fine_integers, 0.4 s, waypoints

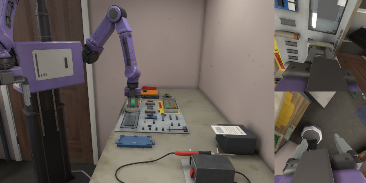R 415 -280 229, 0 0 -100, 0 -100 0, 94. L 339 357 34, 0 0 -100, -77 -64 0, 29. Base. Camera 1125 -410 439, -67 69 -27, 72 70 -1
41505,-28011,22916,31413,1,3,9400,33886,35686,3378,28408,-13363,-25,2935,0,0,0

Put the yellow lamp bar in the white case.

41519,-28010,22907,31412,0,1,9400,33899,35694,3336,28364,-13450,-28,4434,4,-1,-7
